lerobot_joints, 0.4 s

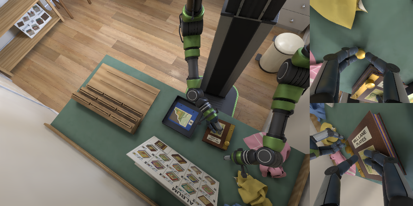R joints -24 -12 75 120 -37 51, 423 48 59, 40 58 -71, -40 -59 -70, 12, tips 0 -16 146, 12 14 147, -12 14 147. L joints 2 11 66 41 -69 93, 532 165 29, 0 0 -100, 30 -95 0, 16, tips 0 17 145, 12 -16 146, -12 -17 146. Torso joints 789. Base. Camera 677 -95 1011, -29 -23 -93, -36 92 -12
{"right_j1.pos": -23.7, "right_j2.pos": -12.2, "right_j3.pos": 75.4, "right_j4.pos": 119.6, "right_j5.pos": -36.8, "right_j6.pos": 51.1, "right_grip.pos": 10, "right_thumb_x.pos": 0.0, "right_thumb_y.pos": -15.6, "right_thumb_z.pos": 145.7, "right_index_x.pos": 11.5, "right_index_y.pos": 13.8, "right_index_z.pos": 146.7, "right_middle_x.pos": -11.5, "right_middle_y.pos": 13.8, "right_middle_z.pos": 146.9, "left_j1.pos": 1.5, "left_j2.pos": 10.7, "left_j3.pos": 65.6, "left_j4.pos": 41.3, "left_j5.pos": -69.0, "left_j6.pos": 93.2, "left_grip.pos": 13, "left_thumb_x.pos": 0.0, "left_thumb_y.pos": 17.2, "left_thumb_z.pos": 144.6, "left_index_x.pos": 11.5, "left_index_y.pos": -16.1, "left_index_z.pos": 146.2, "left_middle_x.pos": -11.5, "left_middle_y.pos": -16.7, "left_middle_z.pos": 146.4, "t1.pos": 788.6, "forward.pos": 0.0, "left.pos": 0.0, "turn_left.pos": 0.0}

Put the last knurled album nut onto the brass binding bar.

{"right_j1.pos": -23.5, "right_j2.pos": -11.2, "right_j3.pos": 71.5, "right_j4.pos": 123.3, "right_j5.pos": -39.0, "right_j6.pos": 46.9, "right_grip.pos": 24, "right_thumb_x.pos": 0.0, "right_thumb_y.pos": -15.5, "right_thumb_z.pos": 145.8, "right_index_x.pos": 11.5, "right_index_y.pos": 31.3, "right_index_z.pos": 150.2, "right_middle_x.pos": -11.5, "right_middle_y.pos": 34.5, "right_middle_z.pos": 150.4, "left_j1.pos": 1.5, "left_j2.pos": 10.4, "left_j3.pos": 67.4, "left_j4.pos": 40.9, "left_j5.pos": -70.3, "left_j6.pos": 94.3, "left_grip.pos": 2, "left_thumb_x.pos": 0.0, "left_thumb_y.pos": 11.2, "left_thumb_z.pos": 142.4, "left_index_x.pos": 11.5, "left_index_y.pos": -11.6, "left_index_z.pos": 144.6, "left_middle_x.pos": -11.5, "left_middle_y.pos": -10.6, "left_middle_z.pos": 144.1, "t1.pos": 787.4, "forward.pos": -0.1, "left.pos": -0.1, "turn_left.pos": 0.0}
